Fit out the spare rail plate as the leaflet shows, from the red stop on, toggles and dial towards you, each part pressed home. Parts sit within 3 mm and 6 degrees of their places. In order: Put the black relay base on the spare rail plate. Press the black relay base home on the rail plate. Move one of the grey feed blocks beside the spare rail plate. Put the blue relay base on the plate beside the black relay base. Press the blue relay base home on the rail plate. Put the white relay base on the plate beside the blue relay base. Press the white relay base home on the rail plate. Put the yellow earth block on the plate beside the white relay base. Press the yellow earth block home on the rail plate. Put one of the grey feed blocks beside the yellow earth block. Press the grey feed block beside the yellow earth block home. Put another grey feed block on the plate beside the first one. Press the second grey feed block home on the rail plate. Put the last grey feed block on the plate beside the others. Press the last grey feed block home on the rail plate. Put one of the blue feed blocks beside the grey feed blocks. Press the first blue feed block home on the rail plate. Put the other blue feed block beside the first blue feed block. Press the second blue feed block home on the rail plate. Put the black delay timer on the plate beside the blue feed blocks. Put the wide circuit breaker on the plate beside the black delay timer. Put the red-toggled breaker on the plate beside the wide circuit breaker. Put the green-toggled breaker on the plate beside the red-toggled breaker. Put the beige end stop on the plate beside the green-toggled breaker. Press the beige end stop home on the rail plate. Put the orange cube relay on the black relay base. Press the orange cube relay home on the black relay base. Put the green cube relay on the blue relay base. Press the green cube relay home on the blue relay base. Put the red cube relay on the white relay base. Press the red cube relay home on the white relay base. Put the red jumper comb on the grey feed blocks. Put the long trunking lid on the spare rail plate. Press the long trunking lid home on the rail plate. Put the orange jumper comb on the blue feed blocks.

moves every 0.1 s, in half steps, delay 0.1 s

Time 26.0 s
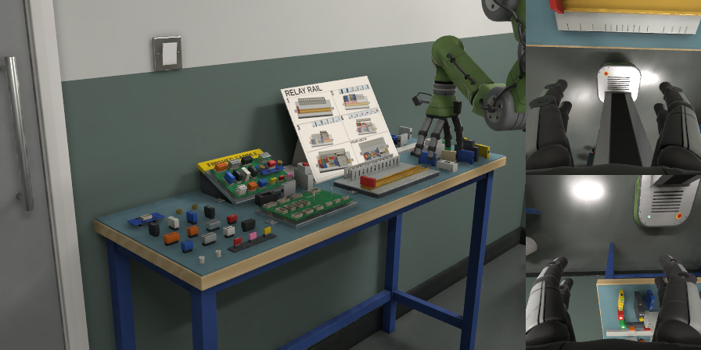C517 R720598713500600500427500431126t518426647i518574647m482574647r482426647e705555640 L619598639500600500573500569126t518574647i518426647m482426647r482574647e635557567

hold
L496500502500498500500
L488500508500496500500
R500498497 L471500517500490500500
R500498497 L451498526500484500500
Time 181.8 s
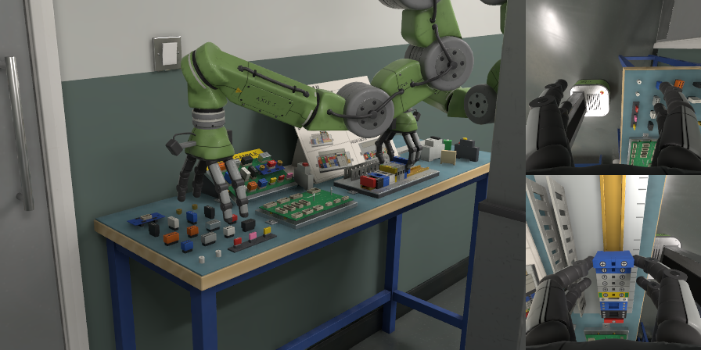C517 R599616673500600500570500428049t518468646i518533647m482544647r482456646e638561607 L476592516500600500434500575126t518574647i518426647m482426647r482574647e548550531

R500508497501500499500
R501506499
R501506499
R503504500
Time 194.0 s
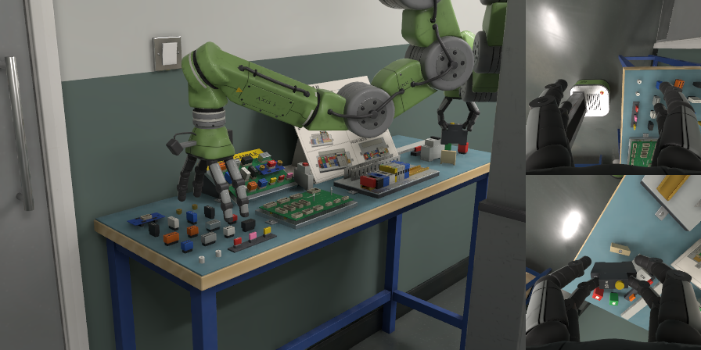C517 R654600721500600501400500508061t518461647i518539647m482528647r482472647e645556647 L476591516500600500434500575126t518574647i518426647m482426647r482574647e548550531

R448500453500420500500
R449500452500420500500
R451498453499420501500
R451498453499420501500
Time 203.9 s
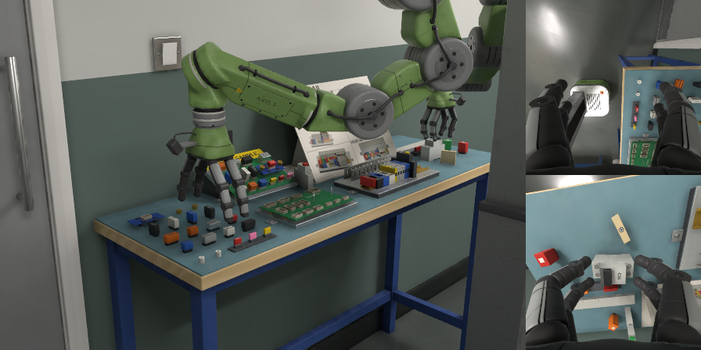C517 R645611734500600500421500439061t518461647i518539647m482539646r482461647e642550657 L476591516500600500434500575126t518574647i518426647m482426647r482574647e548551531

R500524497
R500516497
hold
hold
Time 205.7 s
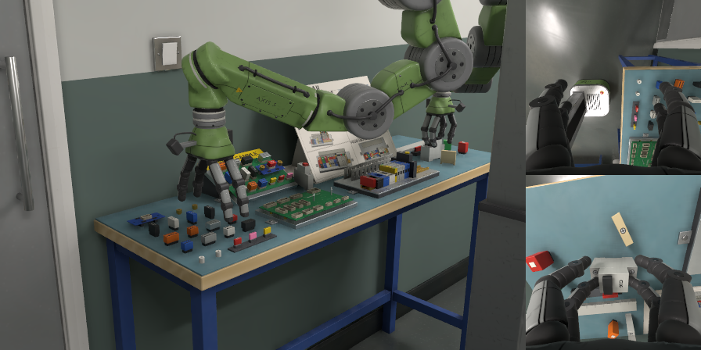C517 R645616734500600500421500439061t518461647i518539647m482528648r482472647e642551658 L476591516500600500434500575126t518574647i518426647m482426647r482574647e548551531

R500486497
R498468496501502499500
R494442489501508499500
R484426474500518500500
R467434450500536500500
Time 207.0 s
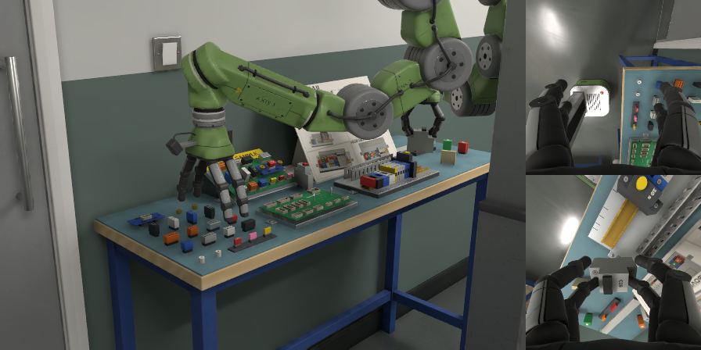C517 R620601699500600501404500529061t518461647i518539647m482528648r482472648e635563627 L476592516500600500434500575126t518574647i518426647m482426647r482574647e548551531

R442534415499566501500
R459534439499548501500
R476526461499530501500
R490514482499514501500
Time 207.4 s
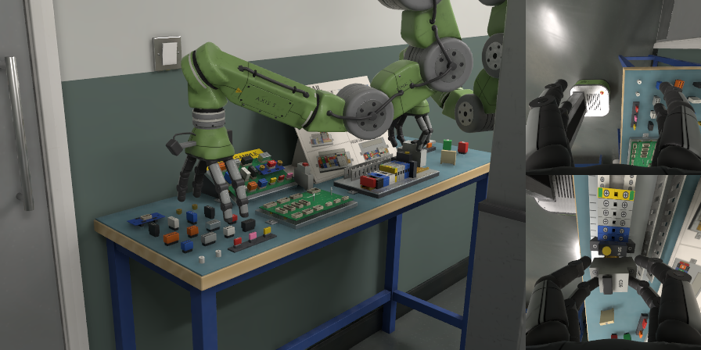C517 R608606682500600501427499568061t518461647i518539647m482528648r482472648e635569614 L476592516500600500434500575126t518574647i518426647m482426647r482574647e548551531

hold
hold
hold
hold
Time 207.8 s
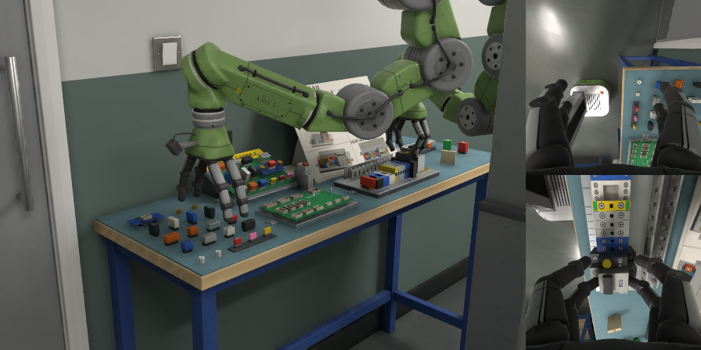C517 R607608680499600500431499573061t518461647i518539647m482528648r482472648e636570613 L476592516500600500434500575126t518574647i518426647m482426647r482574647e548551531

hold
hold
hold
R503504497
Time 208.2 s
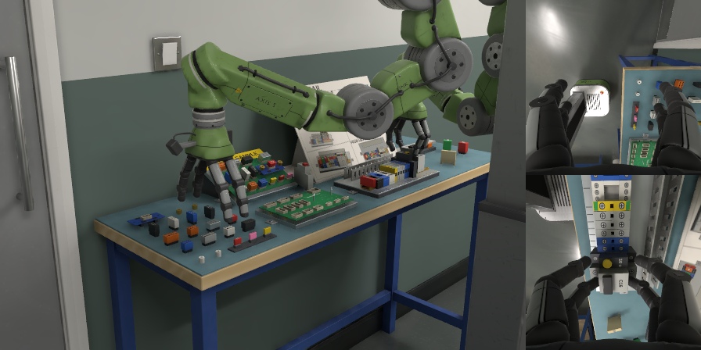C517 R607608680499600500431499573061t518461647i518539647m482528648r482472648e636570613 L476592516500600500434500575126t518574647i518426647m482426647r482574647e548551531

R501508496501498501500
R500508497
R501506499501500501500
R501506499
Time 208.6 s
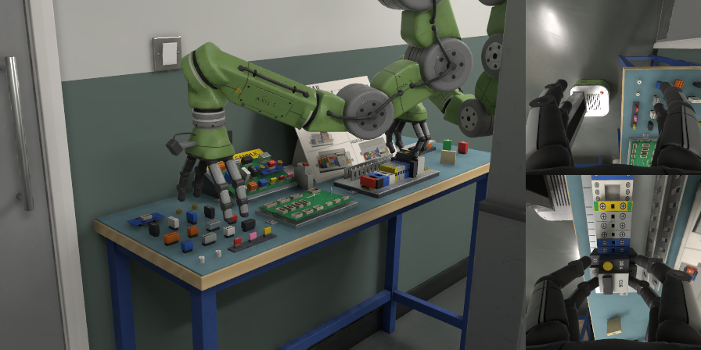C517 R607610680499600501431499572061t518461647i518539647m482528648r482472648e636571612 L476592516500600500434500575126t518574647i518426647m482426647r482574647e548551531

R501504499
R501504499
hold
hold
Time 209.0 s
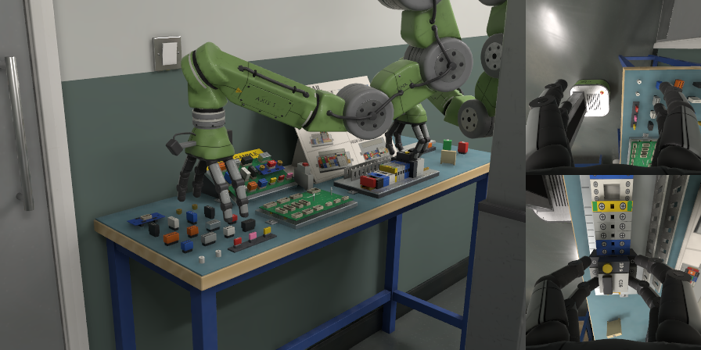C517 R606611679498600501431498572061t518461647i518539647m482528648r482472647e636571611 L476592516500600500434500575126t518574647i518426647m482426647r482574647e548551531

R501510499
R501518499
R503524497500500500500
R504530496m500498499r500502500
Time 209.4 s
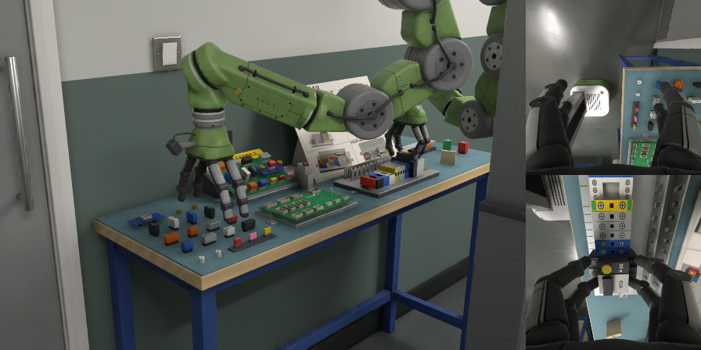C517 R606612680498600502431498572061t518461647i518539647m482528647r482472647e636572611 L476592516500600500434500575126t518574647i518426647m482426647r482574647e548551531

R503532497m500497498
R503536497m500498499
Rr500501501
hold
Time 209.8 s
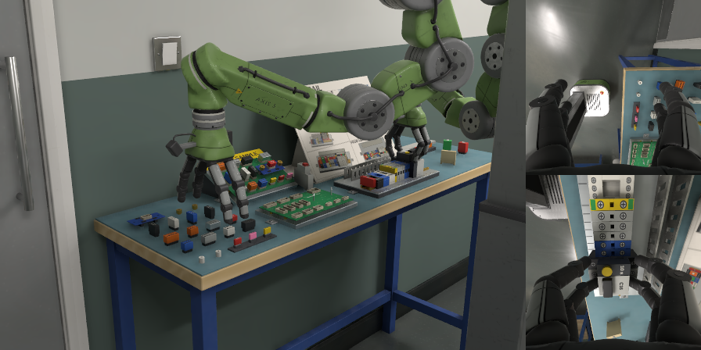C517 R606613679499600503431497572061t518461647i518538646m482529646r482472645e636572611 L476592515500600500434500575126t518574647i518426647m482426647r482574647e548551531

hold
R503512497
R504494498
R503490500
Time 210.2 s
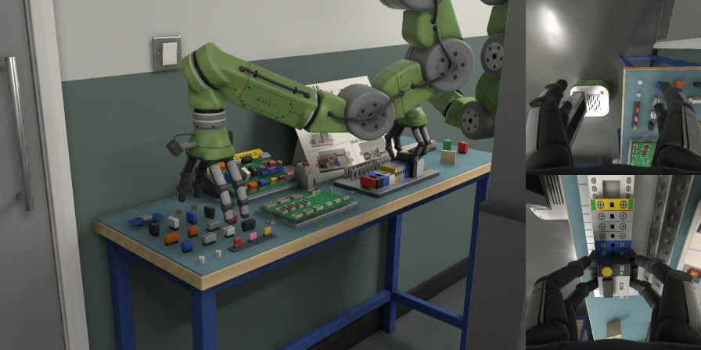C517 R606613679499600502431498572061t518461646i518539646m482530646r482472645e636572611 L476592515500600500434500575126t518574647i518426647m482426647r482574647e548551531

hold
Rm500498499r500503499
R503496497r500504499
Rr500503500
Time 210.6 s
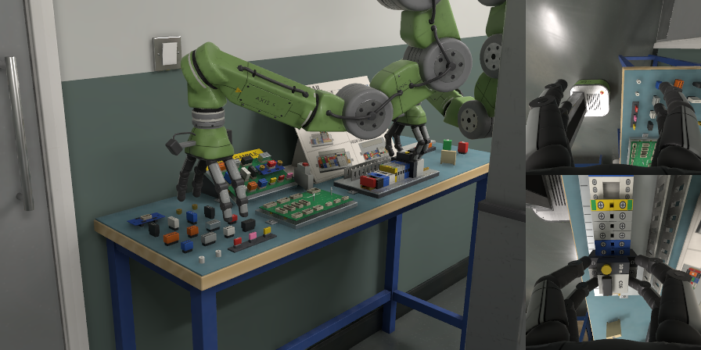C517 R606612680498600501431498572062t518461647i518539647m482529646r482470646e636572611 L476592516500600500434500575126t518574647i518426647m482426647r482574647e548551531

Rr500501500
Rm500510500r500489500
Rm500513500
R501500499m500513500r500489499
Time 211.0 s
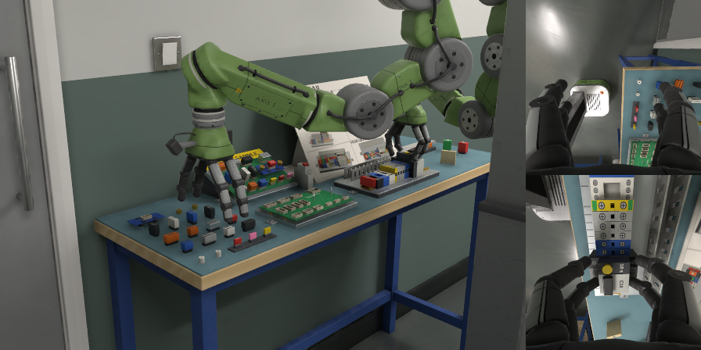C517 R606612680498600501431498572062t518461647i518539647m482531646r482469646e636572611 L476592516500600500434500575126t518574647i518426647m482426647r482574647e548551531

Rm500503500r500496500
Rm500497500r500500501
Rr500502501
hold
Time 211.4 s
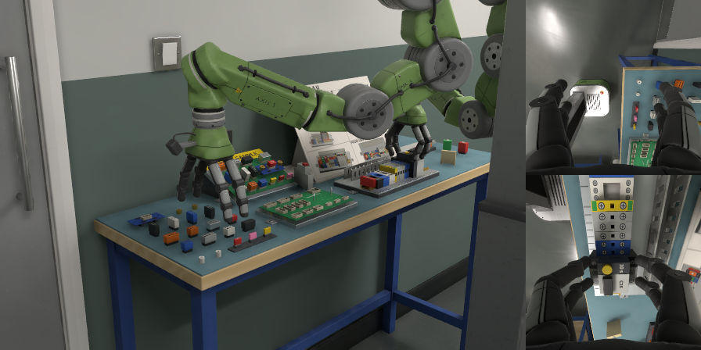C517 R606612679498600501431498572062t518461647i518539647m482541646r482460646e636572611 L476592516500600500434500575126t518574647i518426647m482426647r482574647e548551531

hold
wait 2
R501488499t500506500i500494500m500495500r500506500
R501476499t500511500i500489500m500489500r500511500
R503468500t500512500i500488500m500488501r500512500
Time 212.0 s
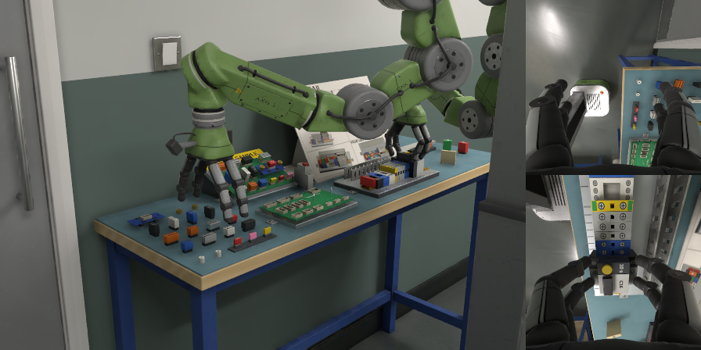C517 R606611679498600501431498572060t518462647i518538647m482537646r482463647e636572611 L476592516500600500434500575126t518574647i518426647m482426647r482574647e548551531

R501468499t500502499i500498499m500499500r500502499
R491466495500494500500t500511497i500484496m500485496r500516495
R476466491500486500500t500503500i500498500m500497500r500503500
R449478482500474500500t500503501i500497501m500497501r500502501
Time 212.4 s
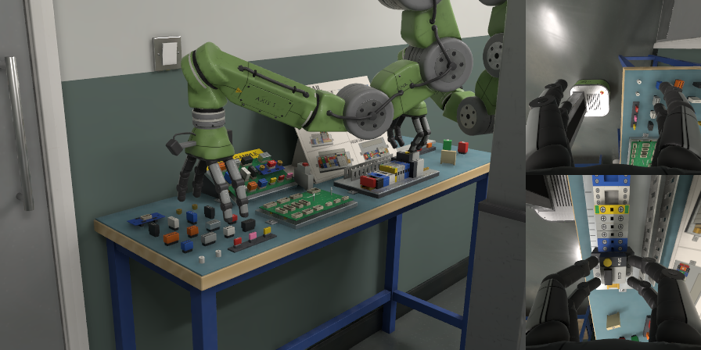C517 R606604679498600501430498571038t518473646i518527645m482527646r482474646e636569612 L476592516500600500434500575126t518574647i518426647m482426647r482574647e548551531

R423490474500462500500t500510497i500486496m500485496r500514496
R400498466499450499500t500500501i500500501m500500501r500499501
R389498464499444499500t500497501m500503501r500496501
R383498461499440501500
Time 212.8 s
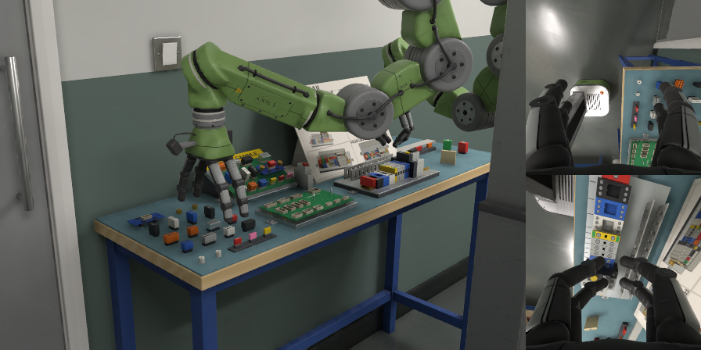C517 R591602674499600501414499551018t518482645i518516644m482516644r482485644e632567615 L476592516500600500434500575126t518574647i518426647m482426647r482574647e548551531

R383498461499440501500
R381498460499440501500
R381498460499440501500
R383498461499440501500
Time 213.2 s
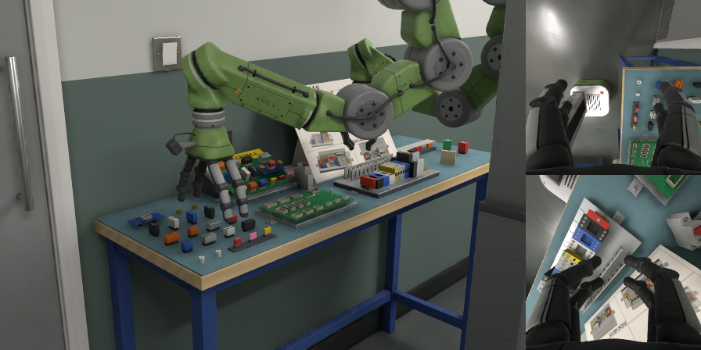C517 R566602666500600500401500512031t518476647i518523647m482523647r482476646e621565619 L476592516500600500434500575126t518574647i518426647m482426647r482574647e548551531

R384502462501442501500
R393510465501448501500
R407520470500454503500
R434522479500466503500
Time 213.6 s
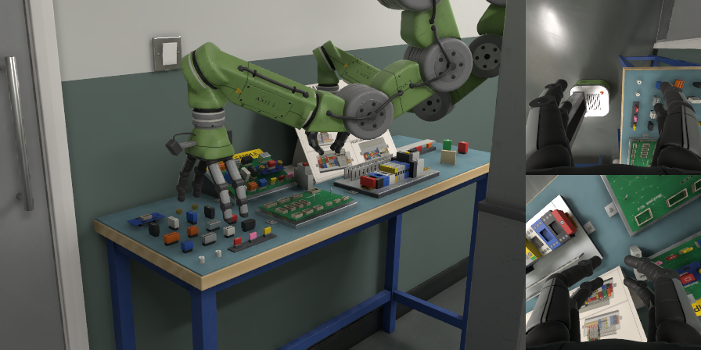C517 R543603659501600500404501471032t518476647i518524647m482523647r482476646e607562622 L476592516500600500434500575126t518574647i518426647m482426647r482574647e548551531

R461520488500478503500
R484512493
Re500472500
hold
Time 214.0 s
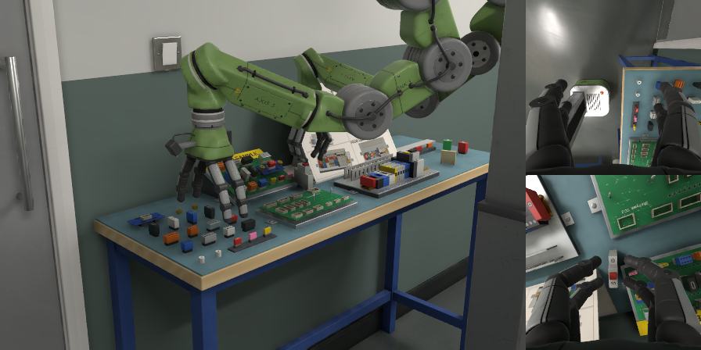C517 R532607655501600500411501455032t518476647i518524647m482523647r482476646e600560623 L476592516500600500434500575126t518574647i518426647m482426647r482574647e548551531

hold
hold
hold
R503498503
hold
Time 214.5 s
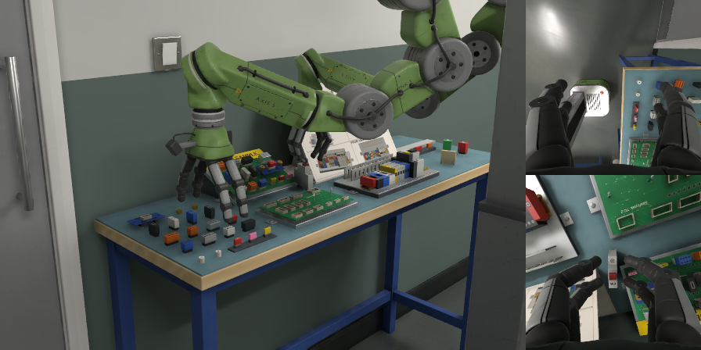C517 R532607655500600500411500455032t518476647i518524647m482523647r482476646e600560623 L476592516500600500434500575126t518574647i518426647m482426647r482574647e548551531

Re500470500
hold
hold
R503504500
R506508500
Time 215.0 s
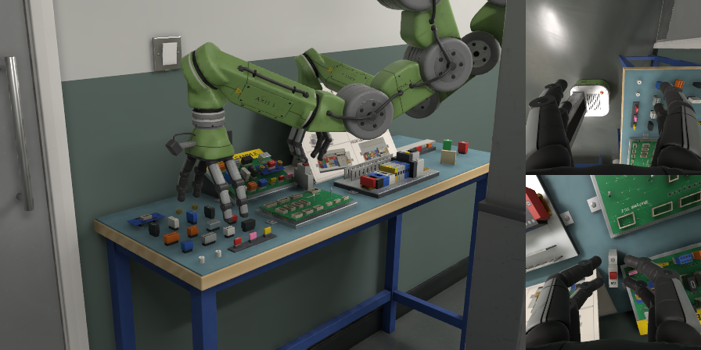C517 R532607656500600500411500455032t518476647i518524647m482523647r482476646e600560623 L476592516500600500434500575126t518574647i518426647m482426647r482574647e548551531

R506516500
R504524501
R503530500
R503532500
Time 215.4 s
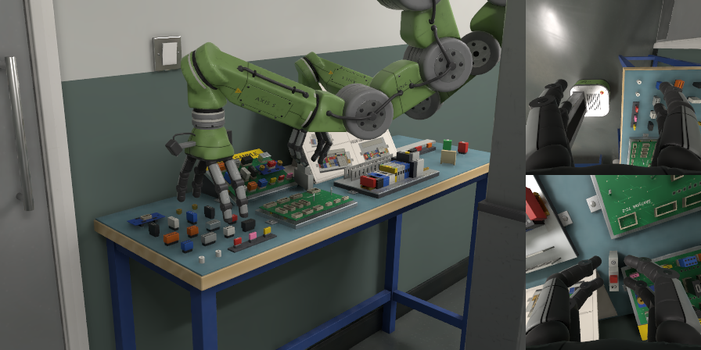C517 R533610656500600500411500455032t518476647i518524647m482523647r482476646e601561622 L476592516500600500434500575126t518574647i518426647m482426647r482574647e548551531

R503530500
R503526500
R503518500
R503510500
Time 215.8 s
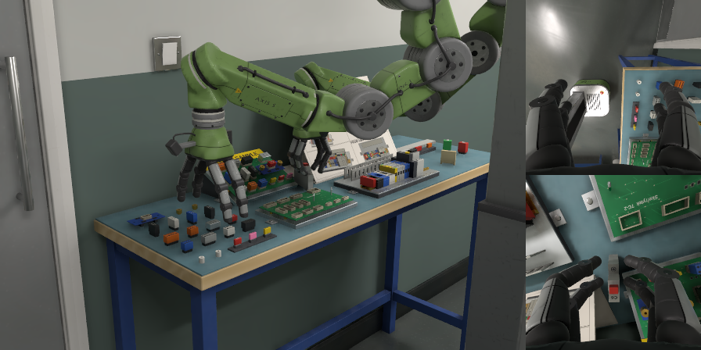C517 R533617656501600500411500455032t518476647i518524647m482523647r482476646e602562622 L476592516500600500434500575126t518574647i518426647m482426647r482574647e548551531

R503504500
hold
hold
hold
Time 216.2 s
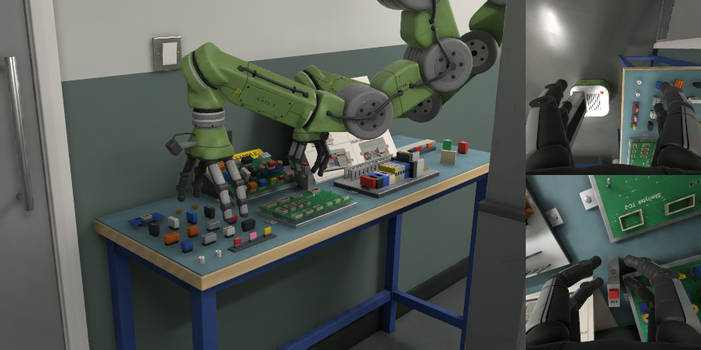C517 R533618656500600500411500455032t518476647i518524647m482523647r482476646e602562622 L476592516500600500434500575126t518574647i518426647m482426647r482574647e548551531

Rm500492501r500508501
hold
Rm500491500r500508500
Rr500506499
hold
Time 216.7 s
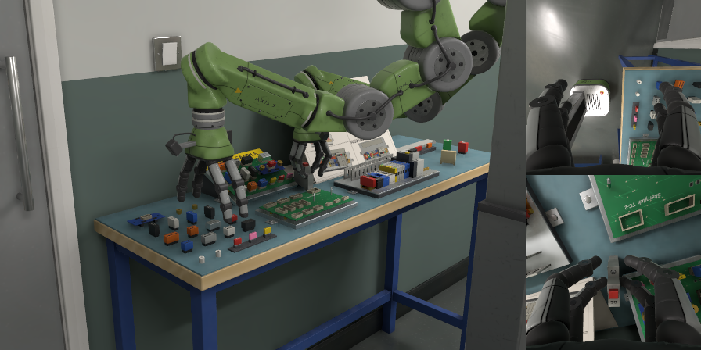C517 R533618656500600500411500455032t518476647i518524647m482516647r482484647e602563622 L476592516500600500434500575126t518574647i518426647m482426647r482574647e548551531

Rm500495498r500506499
Rm500492497r500508498
Rm500490496r500510498
Rm500488495r500512497
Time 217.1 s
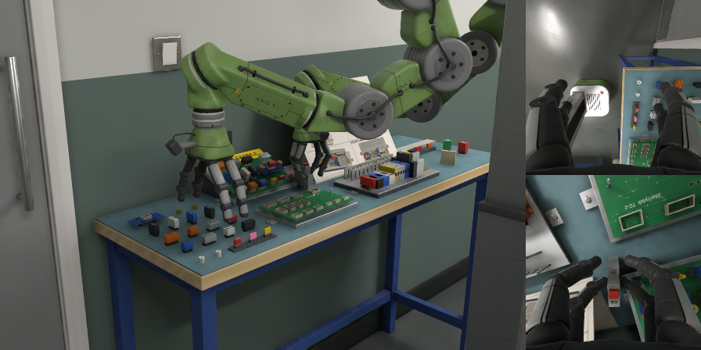C517 R533618656500600500411500455032t518476647i518524647m482515647r482485647e602563622 L476592516500600500434500575126t518574647i518426647m482426647r482574647e548551531

Rm500486495r500512496
Rr500513495
hold
R503496500
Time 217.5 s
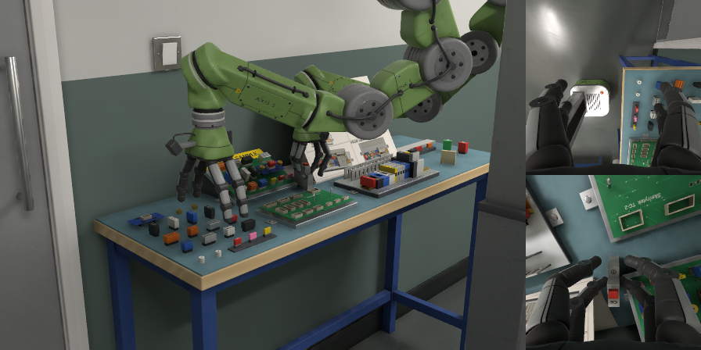C517 R533618656500600500411500455032t518476647i518524647m482515647r482486648e602562622 L476592516500600500434500575126t518574647i518426647m482426647r482574647e548551531

R503488500
R506476500499498501500
R515466495500492500500
R528462488500484500500
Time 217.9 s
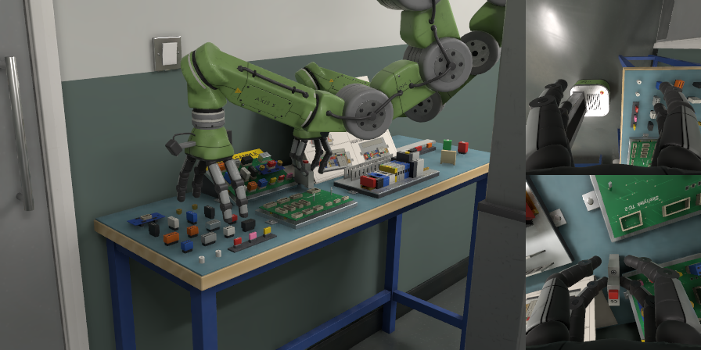C517 R533615656500600500411500454032t518476647i518524647m482515647r482486648e602562622 L476592516500600500434500575126t518574647i518426647m482426647r482574647e548551531

R547474479500472500500
R562490476500464500500
R557510477501468499500
R542520485500478497500
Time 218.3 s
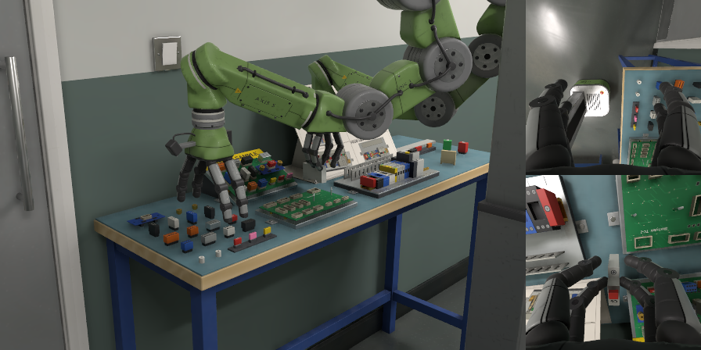C517 R543611651500600500422500437032t518476647i518524647m482515647r482486648e609565619 L476592516500600500434500575126t518574647i518426647m482426647r482574647e548551531

R521524492499488499500
R507520498
hold
R501502499
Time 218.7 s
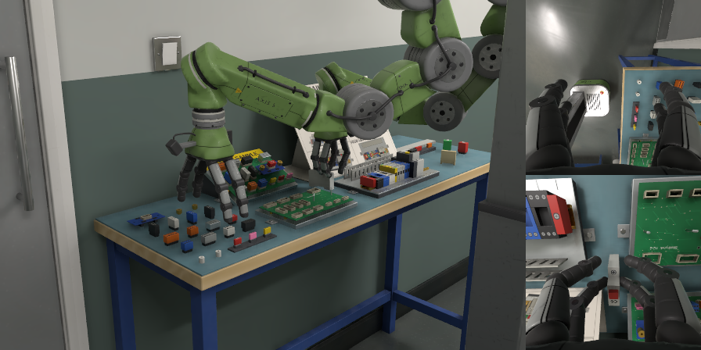C517 R546616650501600500427500432032t518476647i518524647m482515647r482486648e614567616 L476592516500600500434500575126t518574647i518426647m482426647r482574647e548551531

hold
hold
hold
hold
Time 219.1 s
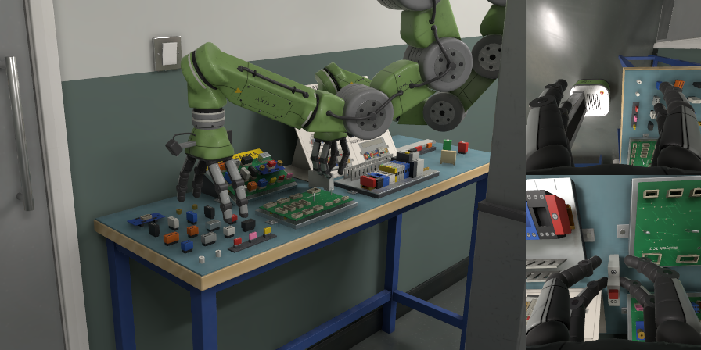C517 R546616650501600500427500432032t518476647i518524647m482515647r482486648e614567616 L476592516500600500434500575126t518574647i518426647m482426647r482574647e548551531

R504504501506500503500
R506508500510498504500
R507508496510498504500
R506504497507500504500
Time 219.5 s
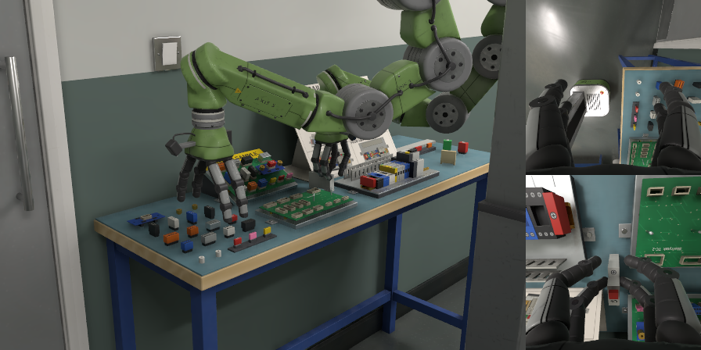C517 R547617650499600504427502431032t518476647i518524647m482515647r482486648e616568615 L476592516500600500434500575126t518574647i518426647m482426647r482574647e548551531

R504504498506500503500
R504504498
hold
R503498500501500501500
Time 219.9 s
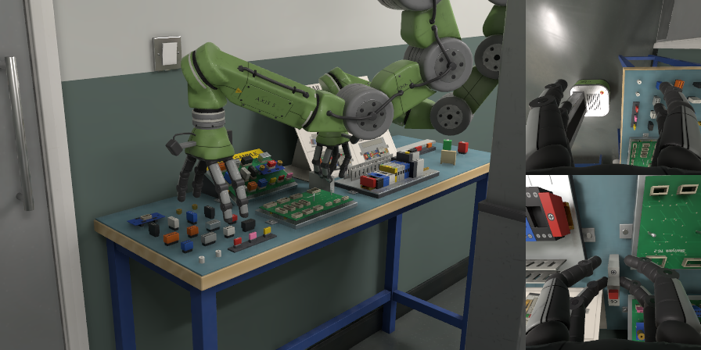C517 R547618650498600507427503431032t518476647i518524647m482515647r482486648e618569614 L476592516500600500434500575126t518574647i518426647m482426647r482574647e548551531

hold
R503498500
Rm500509500r500491500
Rm500508499r500492499
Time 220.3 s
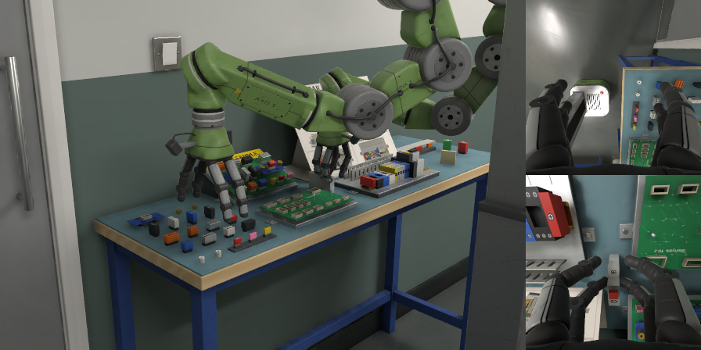C517 R547618650498600508427504431032t518476647i518524647m482515647r482486648e618569614 L476592516500600500434500575126t518574647i518426647m482426647r482574647e548551531

hold
Rm500507500r500493500
Rm500504500r500496500
Rm500502500
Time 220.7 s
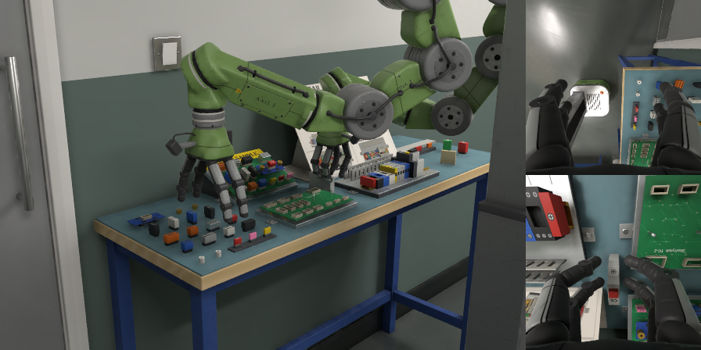C517 R547618650498600508427504431032t518476647i518524647m482524646r482477647e618569614 L476592516500600500434500575126t518574647i518426647m482426647r482574647e548551531

R503500500
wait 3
R503490500t500495500i500506500m500505500r500495500
R503478500t500489500i500512500m500510500r500489500
R503468500t500486500i500514500m500513500r500487500
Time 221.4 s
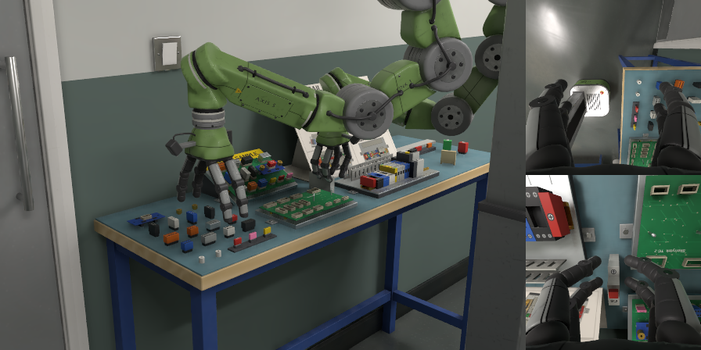C517 R547618650498600508427504431034t518475647i518525647m482526646r482474647e618569614 L476592516500600500434500575126t518574647i518426647m482426647r482574647e548551531

R503464500500498500500
R503464503499490499500
R502466504499480499500
R500474508499462499500
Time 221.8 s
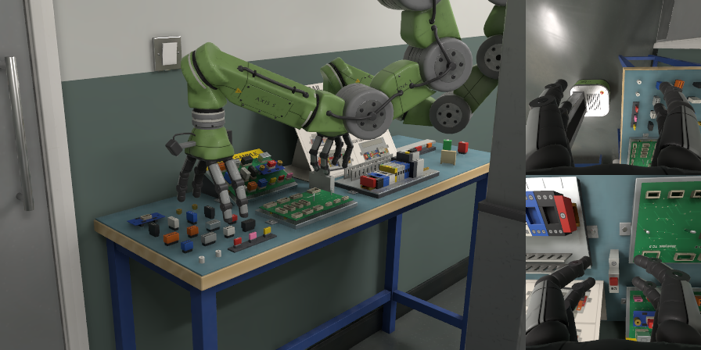C517 R547611650497600508429503429061t518461647i518538647m482538646r482462647e617568614 L476592516500600500434500575126t518574647i518426647m482426647r482574647e548551531

R499482513499444499500
R496490516497428497500
R496496518497418497500
R496498518497412497500
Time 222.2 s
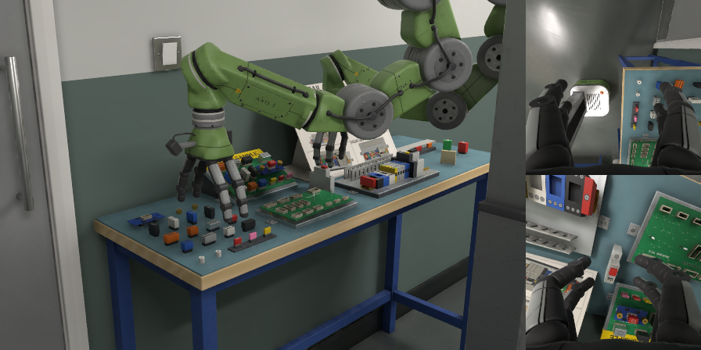C517 R546607652497600505459503409061t518461647i518538647m482538646r482462647e615565616 L476592516500600500434500575126t518574647i518426647m482426647r482574647e548551531

R496498518497412497500
R496498518498414496500
R498500517498414496500
R499498516500420497500
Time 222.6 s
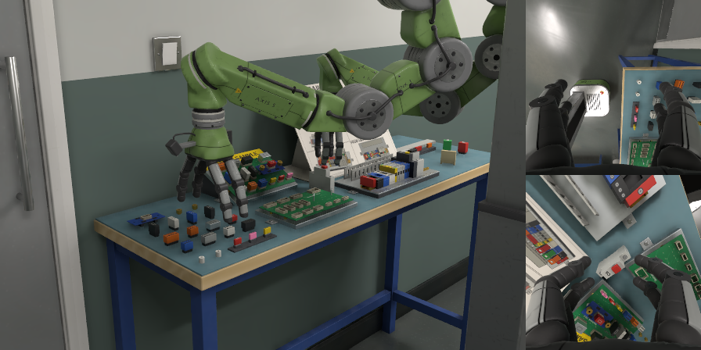C517 R545607656498600501520501402062t518461647i518538647m482539646r482462647e612562619 L476592516500600500434500575126t518574647i518426647m482426647r482574647e548551531

R498498514501430499500
R499502510501450499500
R500506506501468499500
R503506503
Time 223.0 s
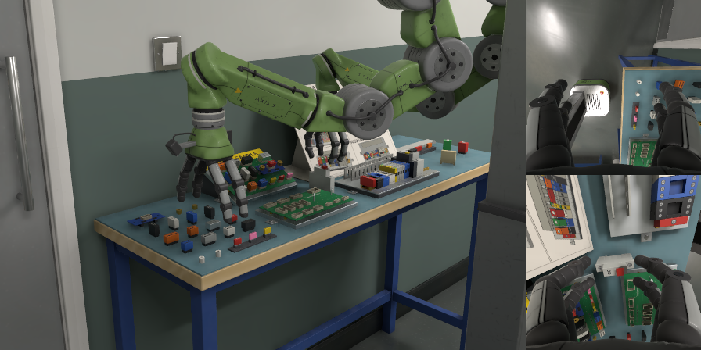C517 R544607659500600500564500423062t518461647i518538647m482539646r482462647e610560621 L476592516500600500434500575126t518574647i518426647m482426647r482574647e548551531

hold
R503500500500500500500
hold
hold
R506504497
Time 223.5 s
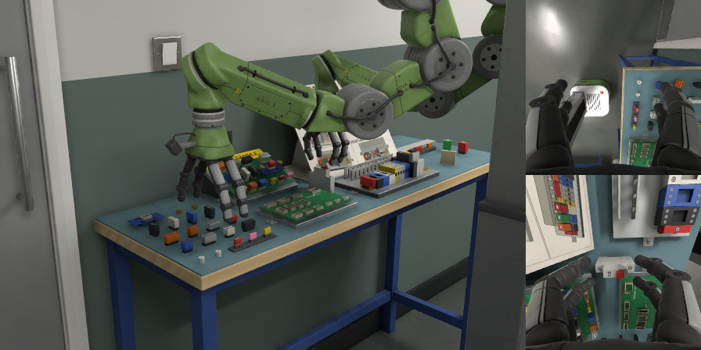C517 R544608659500600500568500427062t518461647i518538647m482539646r482462647e610560621 L476592516500600500434500575126t518574647i518426647m482426647r482574647e548551531

R507512496
R507520496
R504524498
R503524500
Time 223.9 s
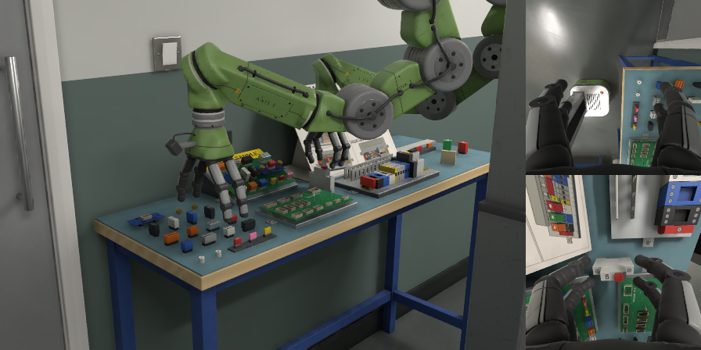C517 R545611658500600500568500427062t518461647i518538647m482538646r482462647e611561620 L476592516500600500434500575126t518574647i518426647m482426647r482574647e548551531

R503522500
R503516500
R503510500
hold
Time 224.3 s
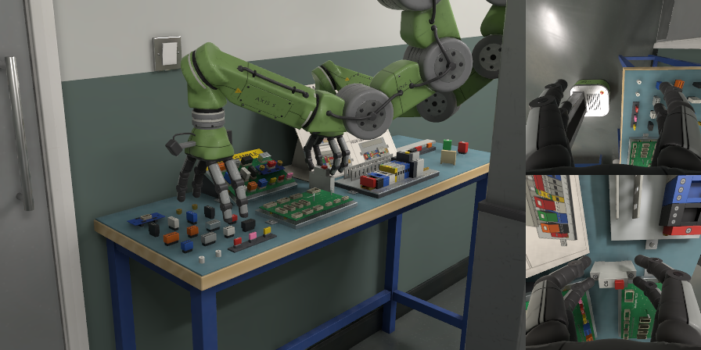C517 R544616658500600500568500427062t518461647i518538647m482538646r482462647e611562620 L476592516500600500434500575126t518574647i518426647m482426647r482574647e548551531

hold
hold
Rm500489500r500512500
hold
Rm500490500
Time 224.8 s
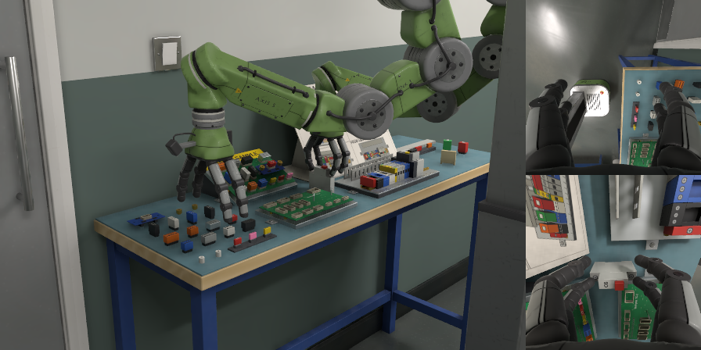C517 R545616658500600500568500427062t518461647i518538647m482537647r482464647e611562620 L476592516500600500434500575126t518574647i518426647m482426647r482574647e548551531

Rm500495500
Rm500494500r500506499
Rm500491499r500509498
Rm500489499r500511497
Rm500487498r500513497
Rm500486497r500514497
Rr500515496
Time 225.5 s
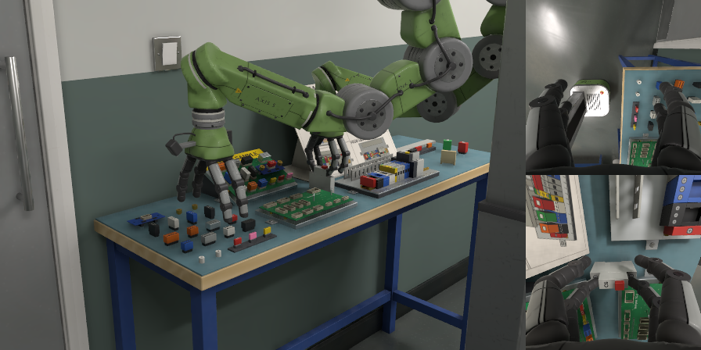C517 R545616658500600500568500427062t518461647i518538647m482528647r482471647e611562620 L476592516500600500434500575126t518574647i518426647m482426647r482574647e548551531

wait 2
R513488504
R527476509
R547452520
R569432529
